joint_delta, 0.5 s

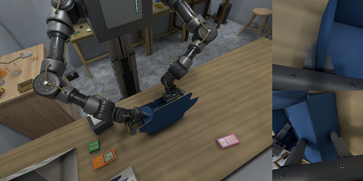R joints 59 32 -95 81 -38 7 131, 503 -112 71, 0 63 -78, 1 -78 -63, 55. L joints 58 17 -103 88 -48 -53 147, 504 108 21, 44 1 -90, 1 -100 0, 9. Torso joints 871. Base. Camera 849 -245 762, -62 20 -76, 43 89 -11

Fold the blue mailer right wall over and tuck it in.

R564399438486363349613479 L495500475491555488472499 T498
